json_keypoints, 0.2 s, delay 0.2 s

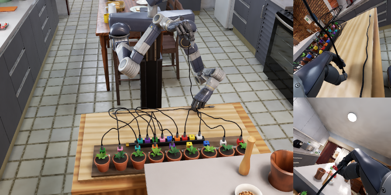R 482 142 539, 70 43 -57, 54 19 82, 0, tips 15 37 125, 23 48 125, 6 54 126, -10 42 57, -22 41 53. L 415 222 61, 1 -15 -99, -64 76 -12, 20, tips 15 -30 124, 24 -65 125, 6 -65 125, -10 -40 66, -21 -39 59. Base. Camera 1816 -194 1125, -82 7 -56, 9 100 -2
{"right": {"points": [397.9, 90.1, 606.8, 476.9, 139.7, 530.6, 487.8, 143.5, 546.9], "thumb": [15.5, 37.0, 124.7], "index": [23.1, 47.6, 124.7], "middle": [5.9, 53.8, 125.8], "ring": [-9.8, 42.2, 57.4], "little": [-21.8, 41.3, 52.6]}, "left": {"points": [413.8, 240.0, 179.4, 402.0, 237.2, 58.4, 427.5, 206.8, 63.2], "thumb": [15.0, -30.0, 123.9], "index": [23.8, -64.8, 125.1], "middle": [6.4, -65.1, 125.0], "ring": [-9.9, -40.2, 66.1], "little": [-20.8, -39.4, 59.4]}, "base": [0.0, 0.0, 0.000]}

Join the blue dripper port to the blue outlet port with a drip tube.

{"right": {"points": [398.0, 90.2, 606.8, 477.0, 139.8, 530.6, 487.8, 143.7, 547.0], "thumb": [15.7, 44.1, 122.5], "index": [22.9, 46.1, 124.4], "middle": [5.6, 49.1, 123.7], "ring": [-9.9, 42.5, 58.0], "little": [-21.5, 41.3, 52.7]}, "left": {"points": [413.9, 240.2, 179.5, 405.1, 233.8, 59.0, 424.6, 210.6, 62.7], "thumb": [15.1, -34.0, 124.0], "index": [23.9, -59.3, 125.1], "middle": [6.4, -58.1, 125.1], "ring": [-9.9, -40.3, 66.7], "little": [-20.8, -39.5, 59.0]}, "base": [0.0, 0.1, 0.000]}
